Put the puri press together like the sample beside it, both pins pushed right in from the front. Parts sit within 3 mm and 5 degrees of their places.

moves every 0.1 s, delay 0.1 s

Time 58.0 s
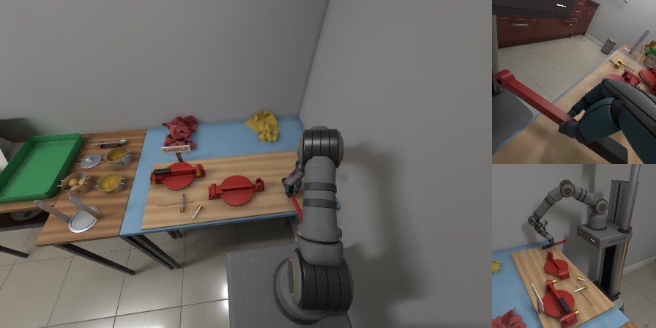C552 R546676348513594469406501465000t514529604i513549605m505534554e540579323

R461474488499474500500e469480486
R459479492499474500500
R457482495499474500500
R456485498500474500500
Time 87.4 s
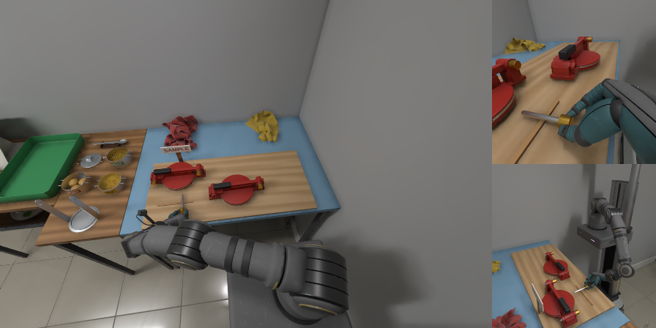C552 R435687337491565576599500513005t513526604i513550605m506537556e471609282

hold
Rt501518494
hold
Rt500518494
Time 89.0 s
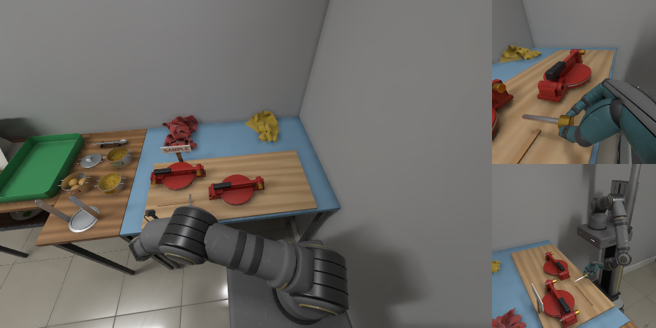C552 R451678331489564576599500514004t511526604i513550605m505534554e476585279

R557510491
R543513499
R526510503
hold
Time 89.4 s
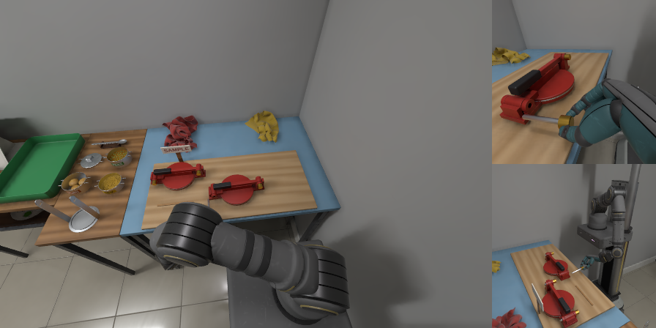C552 R468681328488564576599500515004t511526604i513550605m505534554e477581278

hold
hold
hold
hold
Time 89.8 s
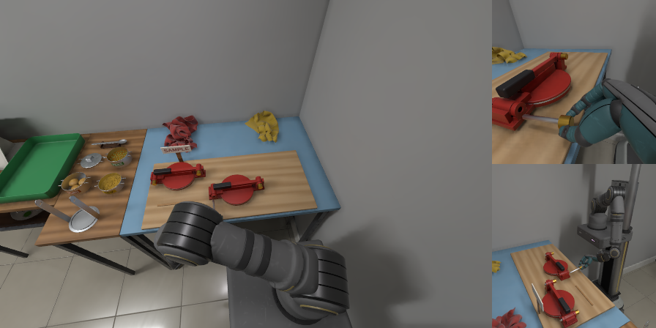C552 R470682329489564576599500515004t511526604i513550605m505534554e477581278

R501500501502500501500
R501500501504501501500
R502500502505502501500
R502500502506503501500
R502500504505503501500
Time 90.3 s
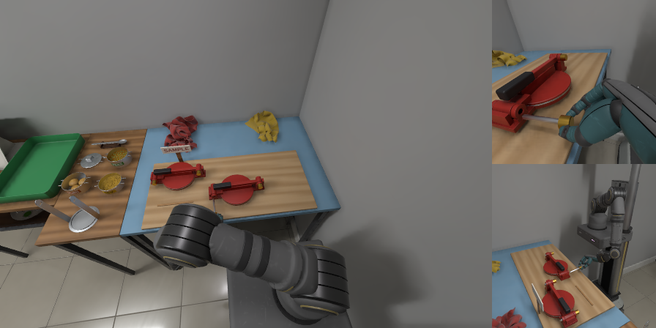C552 R470682329490561579599500513004t511526604i513550605m505534554e476583278

R502500506505502501500
R501499508
R500499509
hold
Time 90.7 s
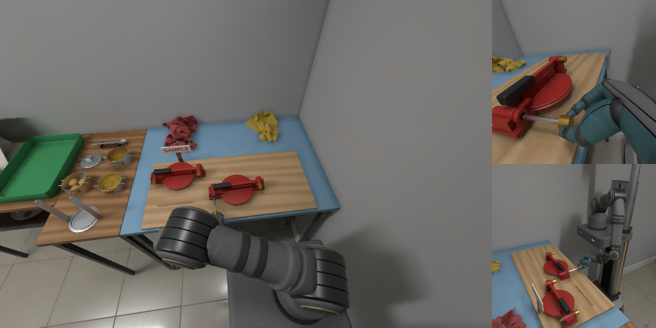C552 R470682331491557581599500511004t511526604i513550605m505534554e476585278

R500500504
hold
hold
hold
R499499507500501500500
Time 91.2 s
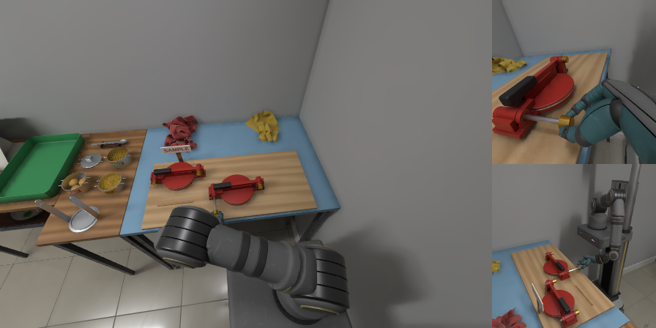C552 R470682332491557582599500511004t511526604i513550605m505534554e476585278

R498499512
R497499518500502500500
R497500523
R497500527
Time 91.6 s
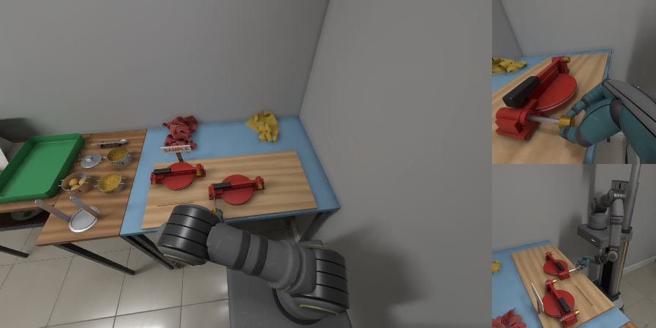C552 R469682335492557582600500509003t510526604i513550605m505534554e476586280

R496500528
R496499528
R496499528
R496500528
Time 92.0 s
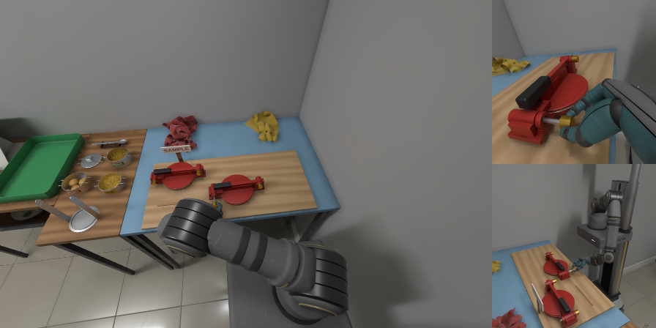C552 R468682343493557582600500509003t509526604i513550605m505534554e476587284

R496500526
R497500519
hold
hold
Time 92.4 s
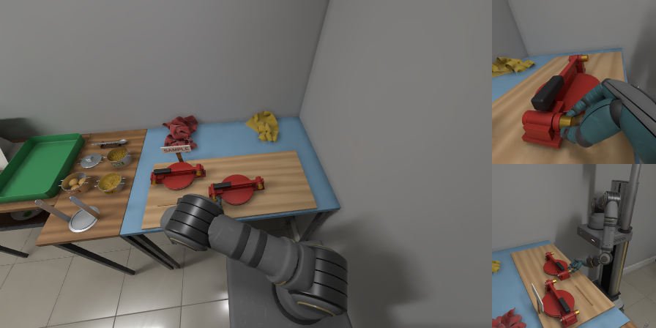C552 R467682348493557582600500509003t509526604i513550605m505534554e476589286

R500499505
hold
hold
hold
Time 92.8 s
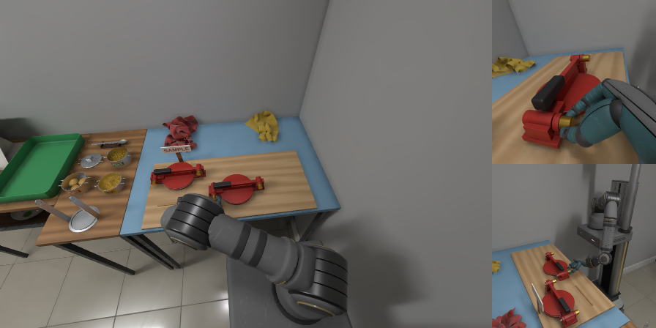C552 R467682349492557582600500509004t509526604i513550605m505534554e476589286

Rt506517495i503483493
Rt503508498i501492497
Rt499500500i500501500
R501500501t499499500
Rt500499500i500502500
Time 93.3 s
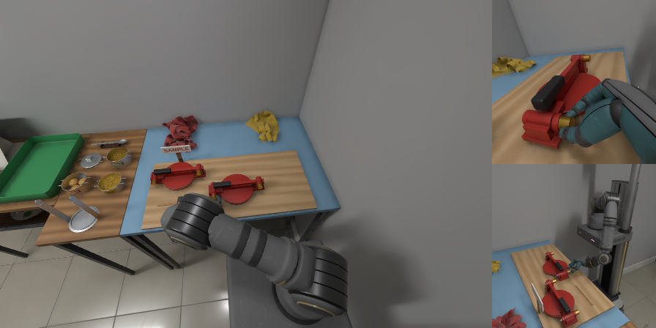C552 R467681349492557582600500509006t509524604i513551605m505534554e476589286

Rt501498500i500502500
Rt501497500i500503500
Rt502491500i500510500m500501503
Rt502490500i499512500m500502505
Rt502493500m501501506
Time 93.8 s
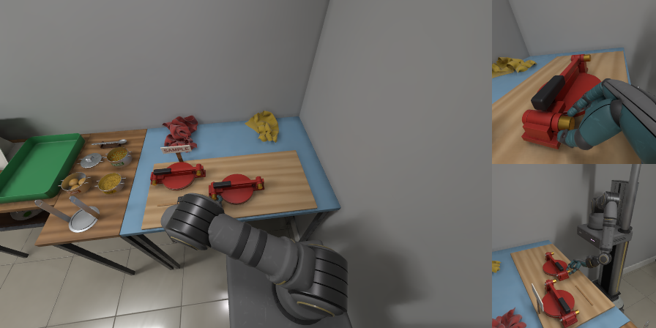C552 R467682349492557582600500509019t511516605i513560605m505535556e476589286

Rm501502505
Rt501499500i500502500m500501504
hold
Rt501500500
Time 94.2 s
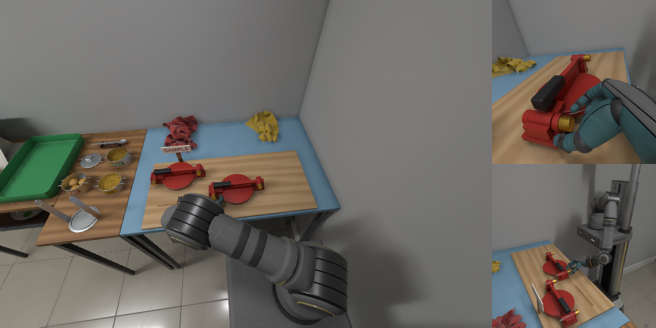C552 R467682349492557582600500509025t513513604i513565605m505536562e476589286

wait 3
R501499500
hold
R501494497
R501485492
R502470487e508473488
R503456482e514461484
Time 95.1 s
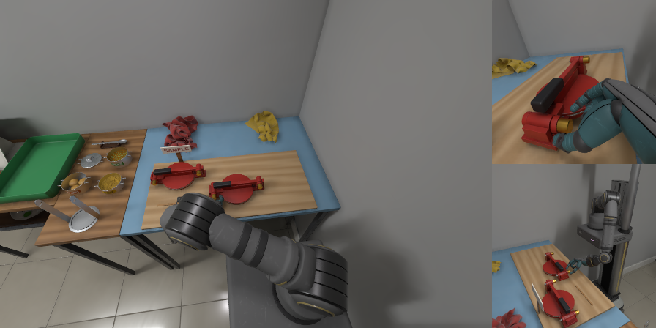C552 R467678347492557582600500509025t513513604i513565605m505536562e477585285

R504445480e520454482
R504440479
R504444481
R504454484
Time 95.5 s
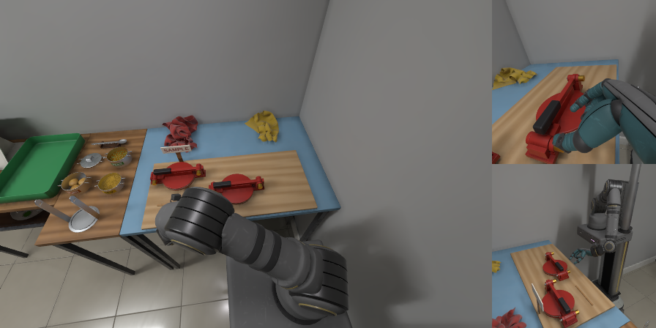C552 R468661341492557582600501510025t513513604i513565605m505536562e484571280

R503468490
R502482495
hold
hold
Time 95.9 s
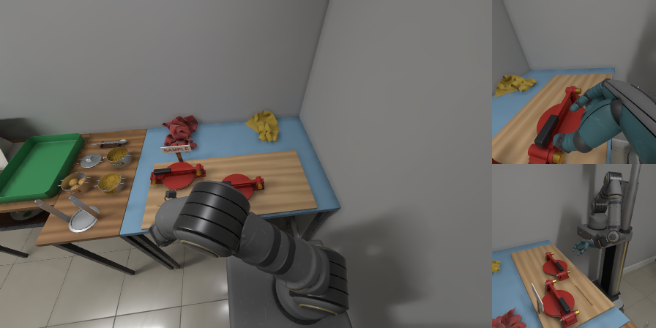C552 R468653338492557582600500509025t513513604i513565605m505536562e488565278

hold
hold
hold
hold
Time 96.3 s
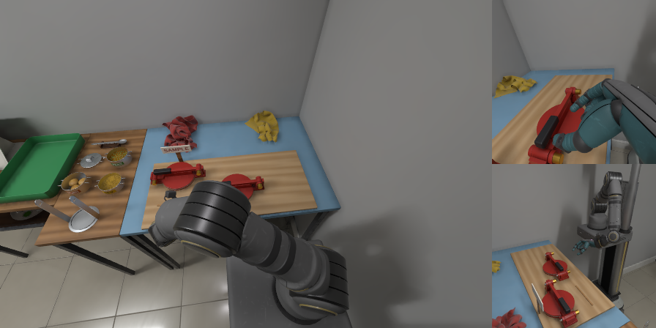C552 R468653338492557582600500509025t513513604i513565605m505536562e488565278

hold
hold
hold
hold
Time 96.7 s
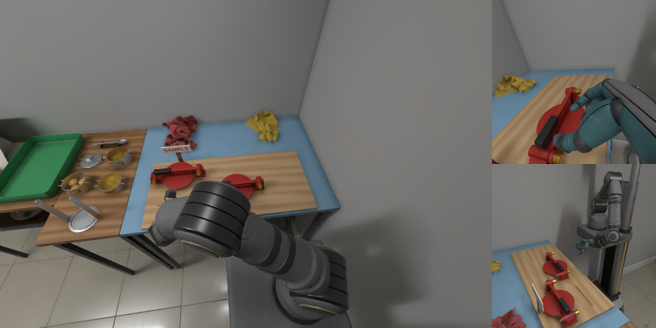C552 R468653338492557582600500509025t513513604i513565605m505536562e488565278

done
